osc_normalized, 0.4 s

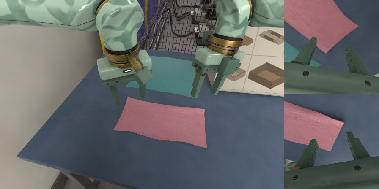R 584 -99 98, -16 4 -99, 48 -87 -11, 59. L 515 107 102, 8 -3 -100, -48 87 -6, 59. Base. Head 12 44. Camera 255 17 374, 70 15 -70, 21 -98 0

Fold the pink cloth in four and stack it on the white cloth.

[-0.007, 0.101, -0.018, -0.081, 0.010, -0.341, -0.08, -0.106, -0.102, -0.019, 0.029, -0.086, -0.357, -0.07, 0.000, 0.000, 0.000, 0.000, 0.000]
